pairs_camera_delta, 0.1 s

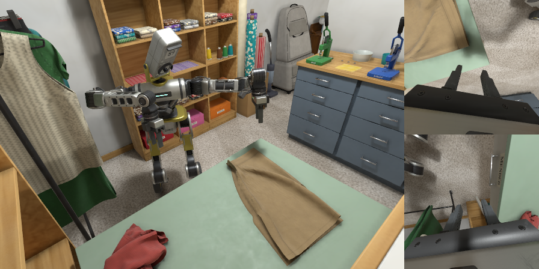R -203 39 1022, 13 90 42, 71 22 -67, 44. L 278 -78 1094, 13 90 42, 0 -43 90, 44. Base. Camera 1523, -7 -82 -57

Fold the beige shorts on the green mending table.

R: position x=+2 y=+0 z=-1 rotation rx=+0.1 ry=-0.1 rz=+0.1 | L: position x=+1 y=+1 z=+1 rotation rx=+0.1 ry=+0.0 rz=+0.1 | base forward=+26 left=+1 turn_left=+4.4
